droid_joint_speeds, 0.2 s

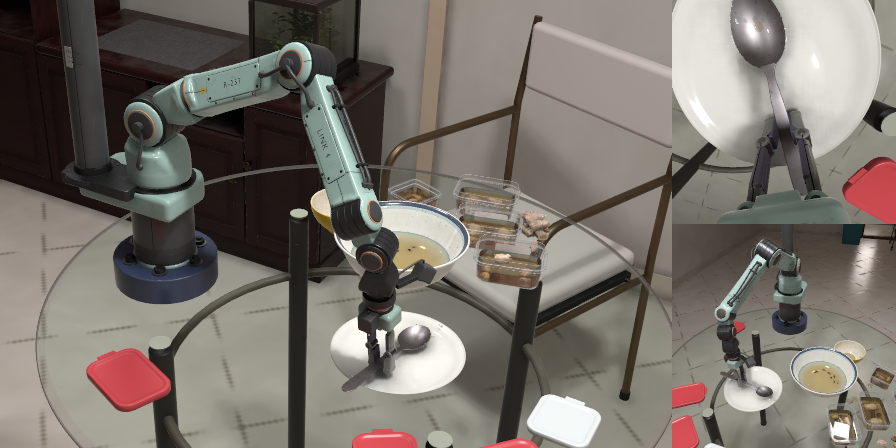R joints 87 58 -28 90 -37 30 -73, -54 -424 781, 14 -2 -99, -15 -99 0, 13. Camera -1059 -863 1641, 77 40 -50, 47 -88 3

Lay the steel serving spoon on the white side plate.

[0.00, 0.01, 0.00, 0.03, 0.01, -0.07, -0.02, 0.66]
